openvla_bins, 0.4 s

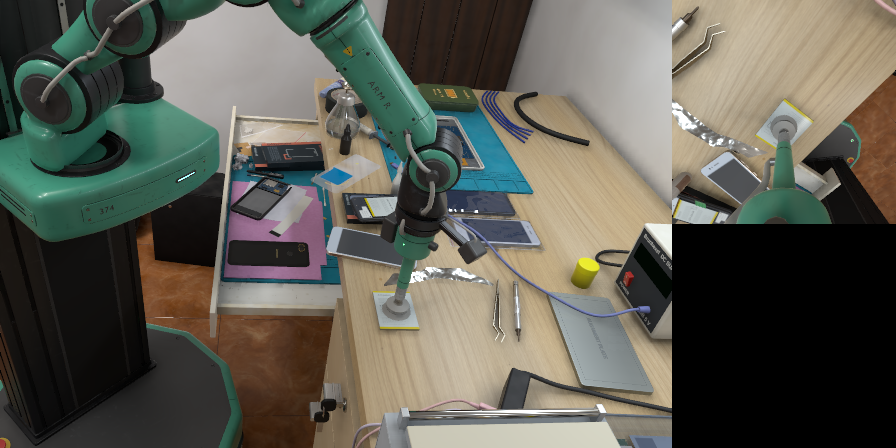R 90 138 900, -12 80 59, -66 38 -65, 0. Camera 744, 11 -80 -59

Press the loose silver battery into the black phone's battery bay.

129 129 128 128 128 128 0
